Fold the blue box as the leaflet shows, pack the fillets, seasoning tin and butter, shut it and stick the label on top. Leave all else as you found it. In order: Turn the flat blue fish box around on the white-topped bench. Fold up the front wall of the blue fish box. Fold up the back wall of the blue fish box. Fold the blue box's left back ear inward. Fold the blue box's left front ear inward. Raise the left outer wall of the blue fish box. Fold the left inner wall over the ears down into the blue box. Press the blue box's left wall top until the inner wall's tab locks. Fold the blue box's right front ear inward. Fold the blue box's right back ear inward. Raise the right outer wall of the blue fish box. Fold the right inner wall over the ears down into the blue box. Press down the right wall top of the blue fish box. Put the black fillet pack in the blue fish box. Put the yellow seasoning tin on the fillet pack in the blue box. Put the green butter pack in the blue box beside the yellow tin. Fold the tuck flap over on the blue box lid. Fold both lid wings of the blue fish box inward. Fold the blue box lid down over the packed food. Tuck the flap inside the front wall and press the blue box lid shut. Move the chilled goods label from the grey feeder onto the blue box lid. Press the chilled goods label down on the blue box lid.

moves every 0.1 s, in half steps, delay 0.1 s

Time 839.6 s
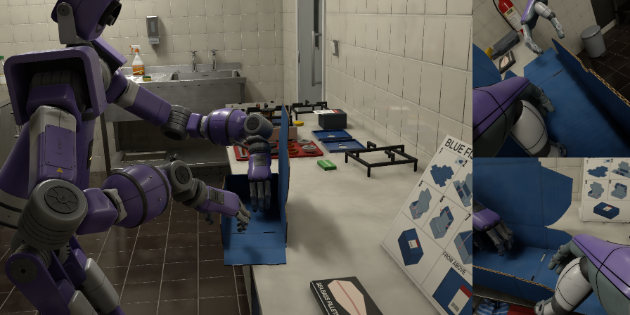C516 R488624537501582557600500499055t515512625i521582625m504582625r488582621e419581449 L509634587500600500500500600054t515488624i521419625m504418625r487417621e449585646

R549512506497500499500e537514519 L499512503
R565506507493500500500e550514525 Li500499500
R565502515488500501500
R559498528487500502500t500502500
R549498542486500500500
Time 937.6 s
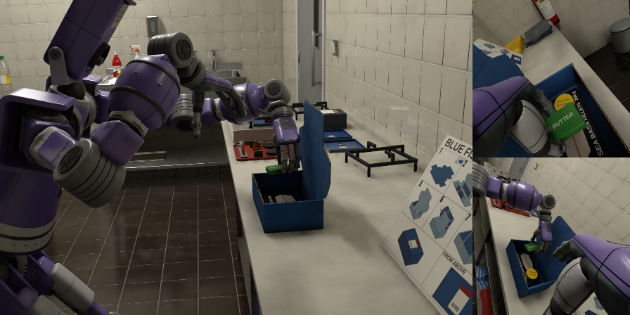C516 R486562531511598513564483575096t515483620i521610622m504611623r487612619e433566460 L530611595500600500482500598040t515483624i521429625m504429625r488429621e458575635

L502578499
L500574500
L500560500
L500542500
L500520500
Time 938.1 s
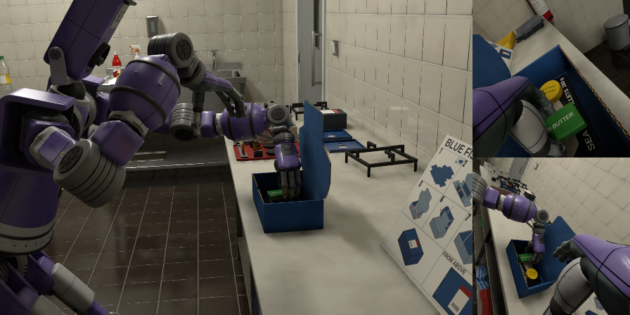C516 R486562531511598513564483575096t515483620i521610622m504611623r487612619e433566460 L530628594500600500484500599040t515483624i521429625m504429625r488429621e458582630

L498508501
hold
hold
Lt501490499i499505499m500503500
Lt500497500i500502500m500501500r500501500
Lt500501500i500499500m500499500r500499500
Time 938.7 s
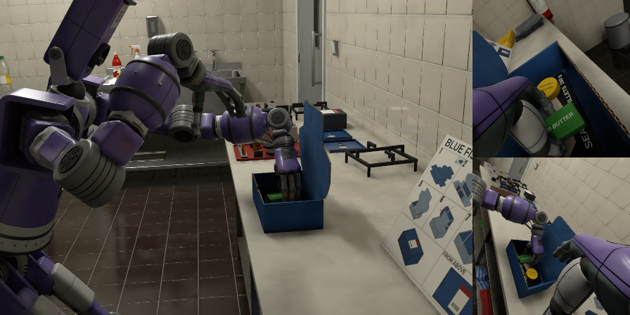C516 R486562531511598513564483575096t515483620i521610622m504611623r487612619e433566460 L530630594500600500484500599040t515483624i521429625m504429625r488429621e457583630

Lt500501500i500499500r500498500
Lt500502500i500498500m500498500r500497500
Lt500502500i500498500m500497500r500497500
Lt500505500i500493500m500493500r500493500
Lt500506500i500490500m500490500r500490500
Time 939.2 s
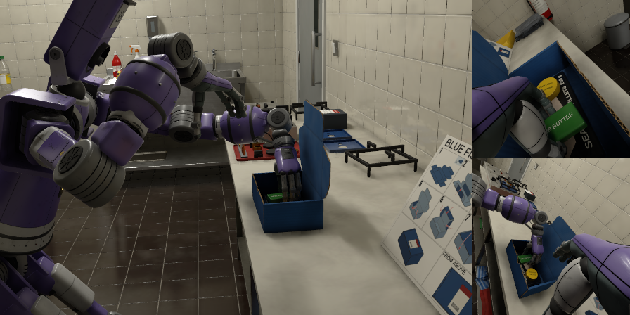C516 R486562531511598513564483575096t515483620i521610622m504611623r487612619e433566460 L530630594500600500484500599046t515487624i521426626m504426626r488426622e457583630

Lt500503500
hold
hold
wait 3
L502498499
L502482499
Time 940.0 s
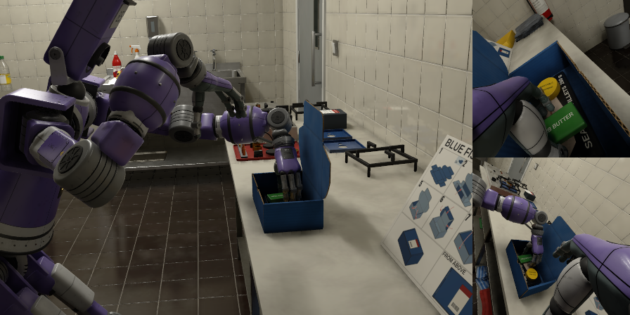C516 R486562531511598513564483575096t515483620i521610622m504611623r487612619e433566460 L530630594500600500484500599059t515490624i521416626m504417626r488417622e457583630

L500462500
L500438500
L500422500
L500412500e507458510
L498418501e506456508
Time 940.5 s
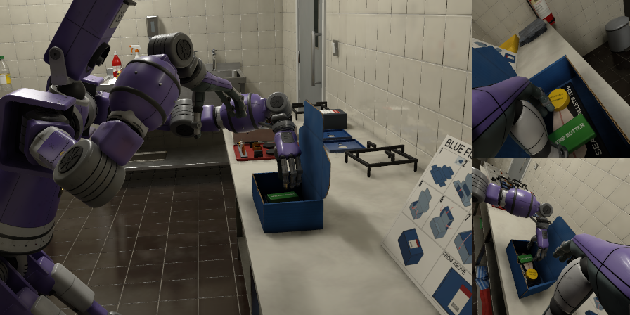C516 R486562531511598513564483575096t515483620i521610622m504611623r487612619e433566460 L530616594500600500484500599059t515490624i521416626m504417626r488417622e458578632

L500446500
L500480500
hold
hold
R508518497509510506500t500497498i500504498m500503498r500503498 L496490501497492499500t500502500i500498500m500497500r499497500
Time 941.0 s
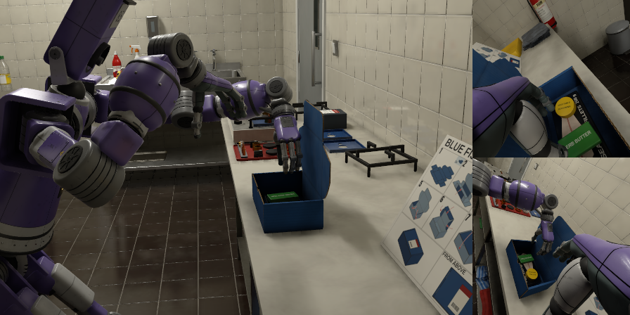C516 R486562531511598513564483575096t515483620i521610622m504611623r487612619e433566460 L530607594500600500484500599059t515490624i521416626m504417626r488416622e459572632

R517538496519520514500t500492496i500509494m500509494r500509494 L491480501496486501500t500508500i500492500m500492500r499491500
R521548496524526518500t500487492i500514490m500514490r500513491 L488476503496482501500t500513500i500487500m500487500r500486500
R523544495524526518500t499484489i500515488m500516488r500515489 L489476502494484502500t500517499i500486500m500483499r500484500
R524542496521526517500t499488490i500512491r500510491 L489476502494484502500t500515498i500486498m500484499r500486500
R527542497521526517500t500494494m500506495r500507494 L489474502493484500500i500491498r500490500
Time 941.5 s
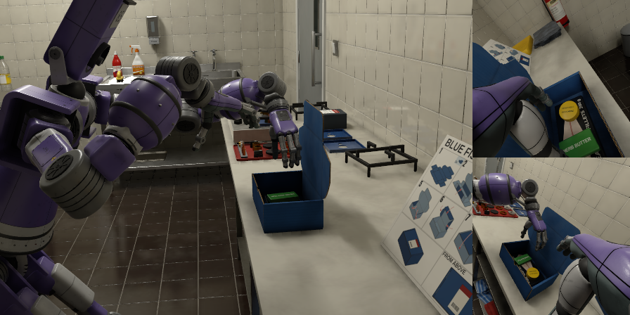C516 R491571530503596528579480558096t515468611i521625611m504627612r487626609e428570457 L528602594500600496472504596089t515505624i521401626m504401625r487400622e457576639

R527542497523528516500t500498497 L488476501493482500500m500495500
R527540497524528518500 L489476502494482502500t500502500i500498500
R528538498524526518500 L490474499494484502500
R532536498523526516500 L490476499494484502500
R533534500523526516500 L490476499494484499500
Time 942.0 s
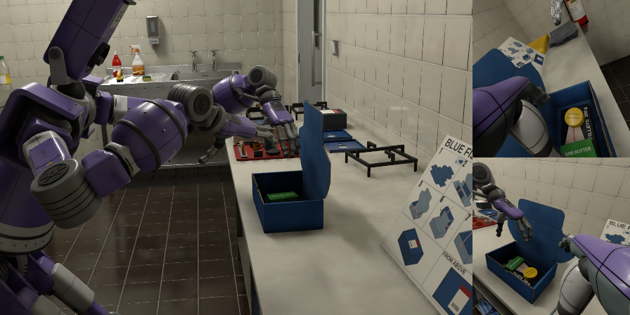C516 R497581530497588548593485534096t515464607i521630608m504630609r487631605e424573455 L525595594500600490457509590096t515513623i521394624m504393625r487393622e455580645

R536532500524526518500 L491474501494482499500
R537526502525522517500 L492476498494484502500
R542520506527522516500 L492476498494484502500
R545516506527520516500 L492476498494484502500
R547510510529518515500 L492474498493484500500
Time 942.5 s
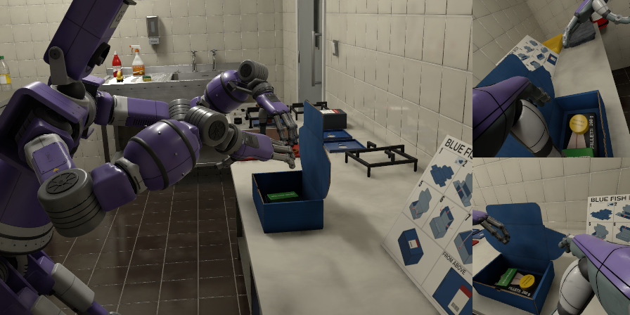C516 R507587532497574567599494511096t515464607i521630608m504630609r487631605e425578457 L522589594502599486444513582096t515512623i521394624m504393625r487393622e453581649

R550506510530516513500 L492474498494484499500
R550504510530516513500 L493474497496482501500e496494515
R554500510533516514500e527518523 L493474497494482502500
R554496510535514513500 L493474497494484502500
R556494508534514511500 L493474497494484502500
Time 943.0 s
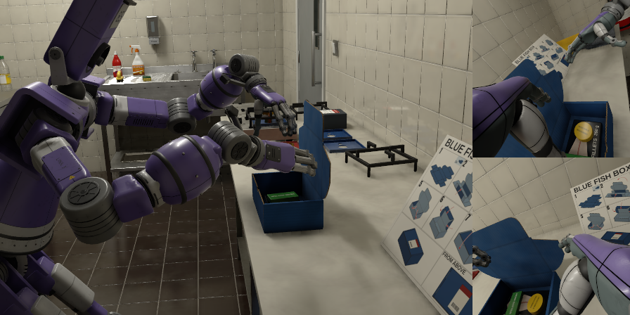C516 R521587535499552585600507497096t515464607i521630608m504630609r487631605e431584462 L521582593504598481432517571096t515512623i521394624m504393625r487393622e452581652

R558494507534514511500 L492474496496484501500
R559492506534514511500 L492474496494482499500
R560492504535514513500 L495474496493484500500
R560492501535514513500 L495474496493484500500
R559494499534514511500 L494474494494484502500
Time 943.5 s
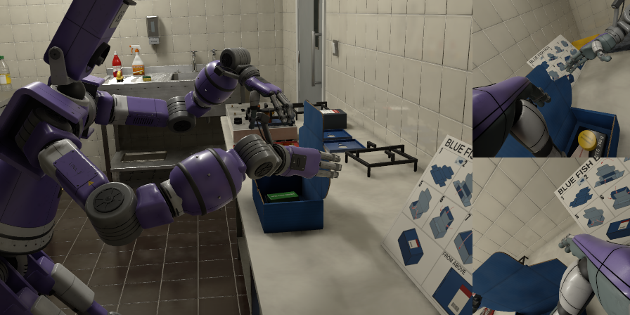C516 R536584537506523597597520489096t515464607i521630608m504630609r487631605e439590471 L519575592507597476422520559096t515512623i521394624m504393625r487393622e451580654

R560494496534514511500 L495474496496484501500
R562494495535514513500 L497472495496484501500
R563496494534514511500 L497472495493482500500
R558496493531512511500 L496474493493484500500
R537498495522508507500 L498484497497490499500
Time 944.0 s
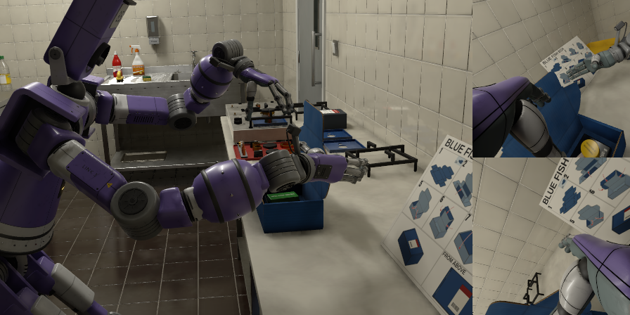C516 R553582535516494598593534487096t515464607i521630608m504630609r487631605e448594483 L518568590511595472414523545096t515512623i521394624m504393625r487393622e452578654

hold
hold
hold
hold
hold
R502500499
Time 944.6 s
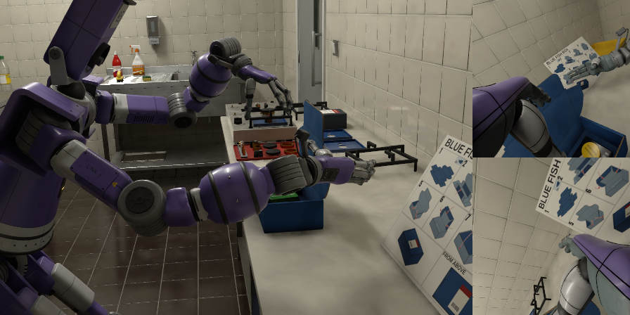C516 R556581535519488598592537487096t515464607i521630608m504630609r487631605e450594487 L518567590511595472413523543096t515512623i521394624m504393625r487393622e452577653

R503498501
hold
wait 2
Li500499500
Lt517491502i500493497m500497500
Lt548461497i502480490m500484497r499493497
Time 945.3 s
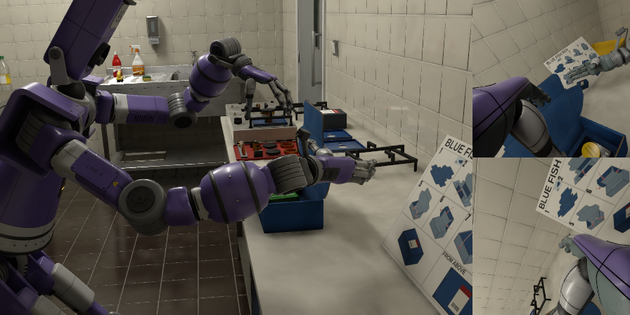C516 R556581535519488598592537487096t515464607i521630608m504630609r487631605e451594487 L518567590511595472413523543096t515512623i521394624m504393625r487393622e452577653

Lt560431480i504470481m500468489r498484493
Lt540410460i505468475m500462481r497476488
Lt498416453i504479481m500474484r496474484
Lt479446468
Lt483477486m500493493r498490492
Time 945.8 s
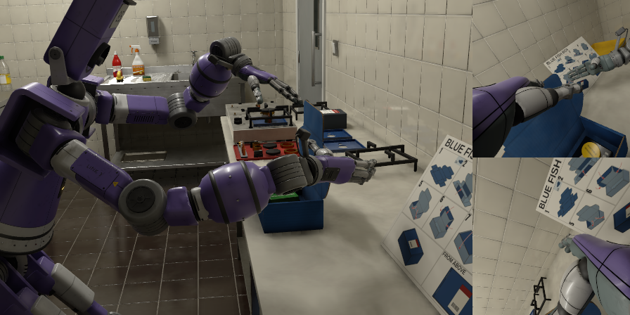C516 R556581535519488598592536487096t515464607i521630608m504630609r487631605e451594487 L518567590511595472413523543049t578422589i526362604m504354609r485369610e452577653

Lt489493497r499492492
Rt501500500
Rt517510507i501502498m500502500
Rt548539510i502506495m500505501r500503499 Lt498499500
Rt565573497i504509494m500516498r498505499
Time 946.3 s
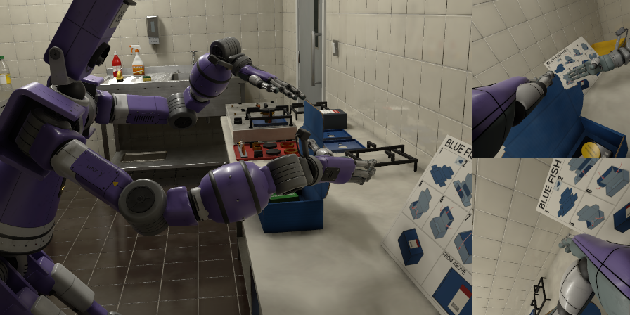C516 R556581535519488598592536487096t518465608i521630607m504631609r487631605e451594487 L518567590511595472413523543029t556397576i527360601m504347602r482355598e452577653

Rt551599475i505511492m501519494r496511495 Lt500499499
Rt506602460i503506495m501516493
Rt477574467i502504496
Rt473539482r499502498 Lt500500499
Rt483514494r499502498 Lt501500500
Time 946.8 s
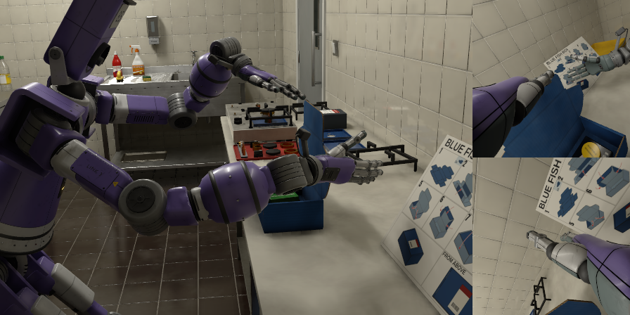C516 R556581535519488598592537487044t575589580i526642598m505653602r483642600e451594487 L518567590511595472413523543028t556396575i527360601m504347602r482355598e452577653

R499500503t491505499r499502498 L503498501499500503500t499500500
R497500517 L521494503499500513500t499500500i500497496
R495500532 L543490503498500523500t499500500
R496500541 L554488505497500528500
R496502541t501500500e501500502 L550490503497500528500
